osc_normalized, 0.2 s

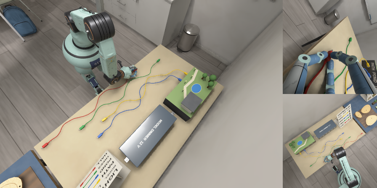R 322 138 18, 1 87 -50, 87 24 44, 11, tips 0 -15 146, 9 5 147, -13 9 147. Base. Camera 760 -341 880, -26 37 -89, 74 67 6

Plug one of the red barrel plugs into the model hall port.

[0.000, 0.000, 0.000, 0.000, 0.000, 0.000, 1.00, 0.000, 0.022, -0.006, -0.017, -0.009, -0.012, 0.031, -0.015, -0.012, 0.000, 0.000, 0.000]
